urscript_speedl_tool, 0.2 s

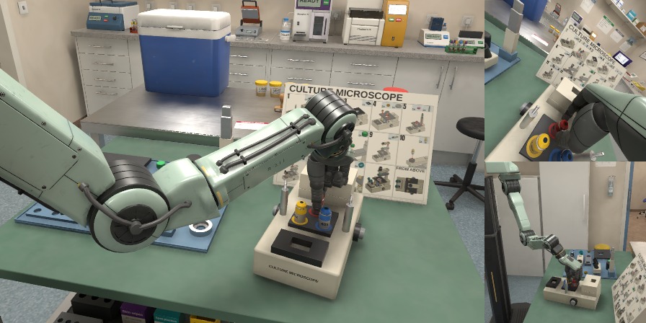R 181 440 707, 1 100 1, 41 -1 91, 12, tips 19 35 149, 21 77 150, 9 54 83, -13 50 75. Camera 561, 1 45 89, 100 -3 0

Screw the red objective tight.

speedl(in_tool([0.000, 0.000, 0.000, 0.00, 0.00, 0.00]), a=5)
rq_move(224)
set_thumb([-0.038, 0.005, 0.000])
set_index([0.037, -0.006, 0.000])
set_middle([0.000, 0.000, 0.000])
set_ring([0.000, 0.000, 0.000])
